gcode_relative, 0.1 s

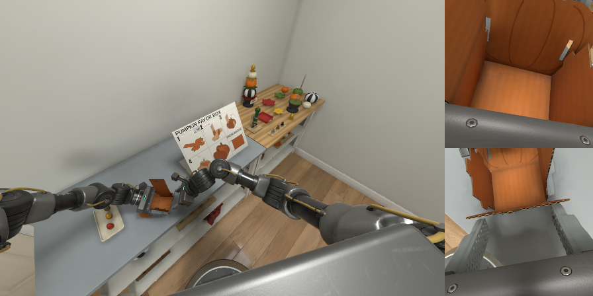R 467 117 66, 14 64 -75, 98 -21 0, 70. L 478 171 15, -18 -83 -52, -98 21 0, 84. Base. Camera 128 -18 717, 67 -16 -72, -23 -97 0

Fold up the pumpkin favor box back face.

T1 G91 G1 X-0.1 Y1.1 Z0.2
